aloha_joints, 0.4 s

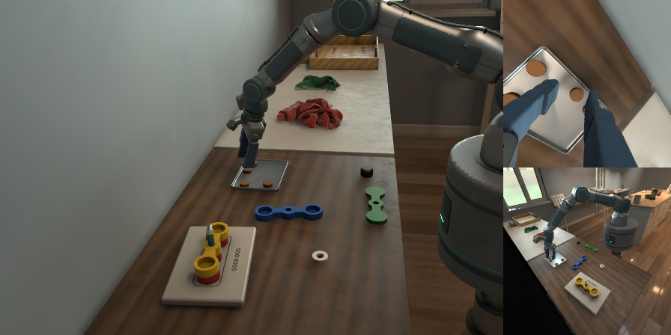R joints 14 65 68 -2 28 130, 774 -193 68, 30 -9 -95, 56 -78 26, 47. Torso joints 272. Base. Camera 233 1086 725, 33 -83 -45, -94 -35 -6
[0.250, 1.137, 1.184, -0.027, 0.493, 2.264, 0.52, 0.272, 0.000, 0.000, 0.000]

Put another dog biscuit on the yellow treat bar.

[0.263, 1.177, 1.157, -0.052, 0.466, 2.311, 0.52, 0.272, 0.000, 0.000, 0.000]
